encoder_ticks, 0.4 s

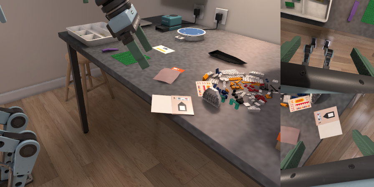R joints 41 132 -24 122 88 -44 75, 441 -550 154, 39 -33 -86, -66 -75 -1, 104. L joints 146 10 -88 84 -70 97 -104, 499 -9 224, 0 0 -100, 0 -100 0, 110. Torso joints 279. Camera 110 -982 365, 50 69 -52, 81 -59 0
2514,3550,1777,3432,3050,1550,2900,104,3707,2158,1043,3002,1251,3153,861,110,279

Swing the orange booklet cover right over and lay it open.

done
